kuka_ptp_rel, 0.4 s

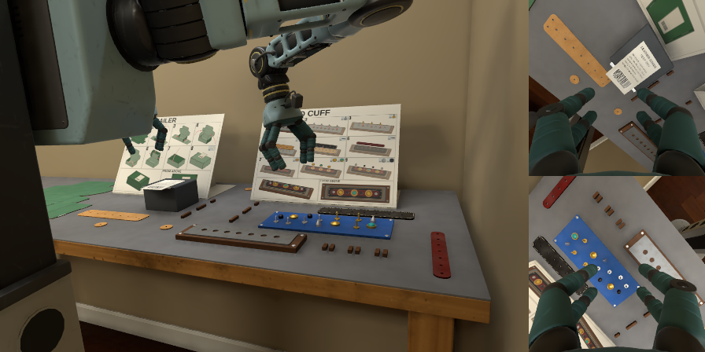R joints 111 63 -119 123 -89 91 102, 376 -287 166, -11 -23 -97, -72 69 -8, 53, tips 19 -33 131, 19 37 131, -19 37 131, -19 -37 131. L joints 90 47 -89 112 -90 91 21, 436 152 194, 1 -1 -100, 72 -70 1, 55, tips 19 34 131, 19 -37 132, -19 -37 132, -19 37 132. Torso joints 721. Base. Camera -368 -504 293, 91 35 -20, 35 -94 -6

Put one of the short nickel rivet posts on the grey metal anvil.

R: PTP_REL {A1 -8.82, A2 -15.33, A3 -2.60, A4 -8.17, A5 -7.24, A6 -3.32, A7 -15.95}
R: GRIP(19.2)
R: SET_thumb({thumb_x 0.0, thumb_y 11.5, thumb_z 0.1})
R: SET_index({index_x 0.0, index_y -15.4, index_z 0.1})
R: SET_middle({middle_x 0.0, middle_y -15.4, middle_z 0.1})
R: SET_ring({ring_x 0.0, ring_y 15.5, ring_z 0.1})
L: PTP_REL {A1 -5.43, A2 15.58, A3 -2.17, A4 6.25, A5 -5.12, A6 -5.35, A7 16.52}
L: GRIP(27.4)
L: SET_thumb({thumb_x 0.0, thumb_y -10.5, thumb_z -2.9})
L: SET_index({index_x 0.0, index_y 16.5, index_z -3.9})
L: SET_middle({middle_x 0.0, middle_y 16.5, middle_z -3.9})
L: SET_ring({ring_x 0.0, ring_y -16.0, ring_z -3.9})
